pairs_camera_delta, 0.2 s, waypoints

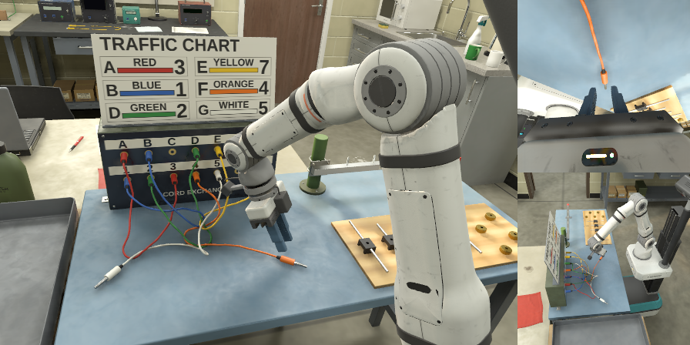R 55 150 809, 36 87 33, 38 -46 81, 27. Base. Camera 1464, 8 -85 -52

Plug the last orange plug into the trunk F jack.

position x=+3 y=+18 z=+11 rotation rx=+0.0 ry=-0.4 rz=-0.3 | base forward=+0 left=+0 turn_left=+0.0
